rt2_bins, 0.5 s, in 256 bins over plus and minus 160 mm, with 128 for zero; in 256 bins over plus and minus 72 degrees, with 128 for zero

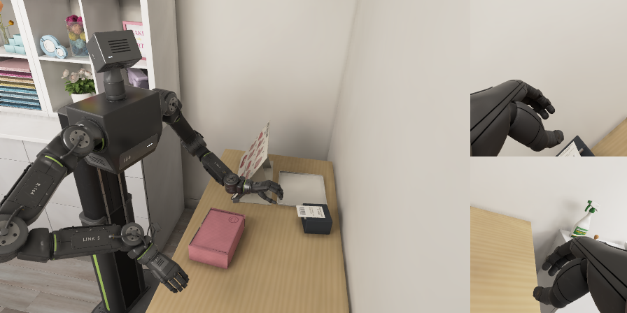R 445 -227 173, 23 30 -93, 96 -22 16, 25, tips 13 20 104, 18 58 105, 4 58 105, -11 59 102, -23 60 92. L 558 289 168, 80 15 -58, -58 -7 -81, 26, tips 12 -20 104, 18 -59 105, 3 -59 105, -10 -59 102, -23 -61 92. Base. Camera 870 -750 979, -38 78 -50, 89 46 3

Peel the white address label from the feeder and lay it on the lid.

0 128 128 128 128 128 128 175 128 128 128 128 128 128 128 128 128 128 128 128 128 128 128 141 158 102 127 122 136 173 128 128 128 128 128 128 128 128 128 128 128 128 128 128 128 128 128 128
